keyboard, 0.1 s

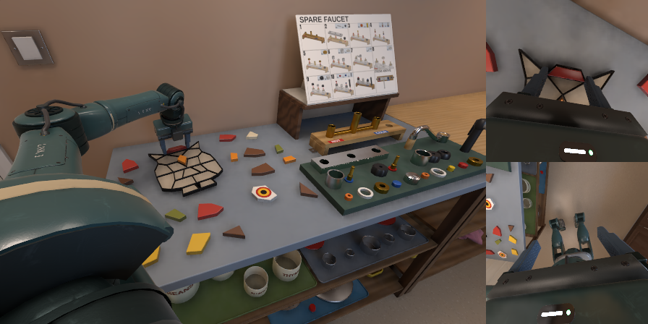R 259 83 105, 0 100 0, 71 0 -71, 110. L -235 402 678, -15 95 29, 87 -1 50, 70. Base. Head 45 34. Camera 435, 0 57 82, 100 0 0

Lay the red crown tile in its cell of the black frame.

L> z15
